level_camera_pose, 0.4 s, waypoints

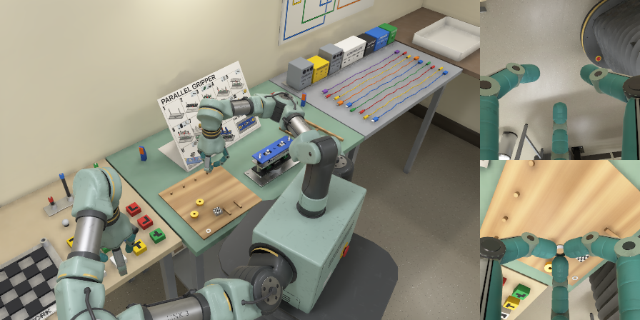R -72 1003 1058, -1 100 0, 73 1 -69, 10, tips 0 -13 132, 11 6 132, -11 7 133. L -262 832 561, 0 100 0, 55 0 84, 50, tips 0 33 147, 29 -16 147, -29 -17 146. Base. Camera 1130, 2 67 74, 100 -3 0
R482751514499600500573501431010t500500500i500500500m500500500 L434708390500600500555500584050t500500500i500500500m500500500 B500500500

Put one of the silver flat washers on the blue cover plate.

R515750530500600500568500426000t500503498i495498497m505497497 L434708390500600500555500584051
